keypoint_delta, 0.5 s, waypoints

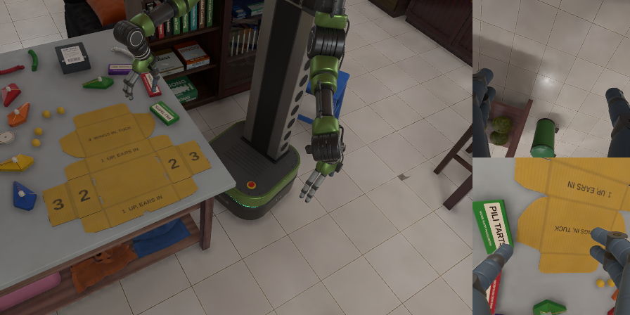R -263 958 1071, -13 96 -24, -68 -27 -68, 91, tips 0 -55 146, 12 54 147, -12 54 147. L 363 986 712, -2 100 -6, 70 6 71, 126, tips 0 75 145, 12 -74 147, -12 -74 147. Base. Camera 1886, 7 77 63, 100 -9 0

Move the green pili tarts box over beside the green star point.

R500560500502501502496499496t500500500i500501500m500501500 L500560500 B500500500
